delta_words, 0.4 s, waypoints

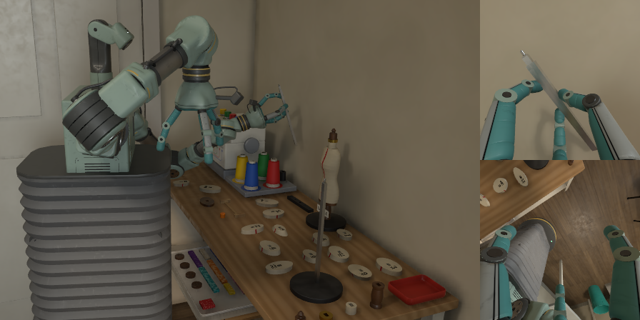R -89 299 1061, 0 100 0, -60 0 -80, 142, tips 0 -82 147, 71 41 147, -71 41 147. L 174 343 1816, 91 -36 21, 25 9 -96, 36, tips 0 5 146, 31 -20 147, -31 -19 147. Base. Camera 696, 1 29 96, 100 -3 0

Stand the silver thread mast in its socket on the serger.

R right 0 tipaway 0t500500500i500500500m500500500 L right 21 down 39 away 77 tipnear 12 ccw 13 tipleft 16 close 15t500486492i498511498m503511498 B500500500
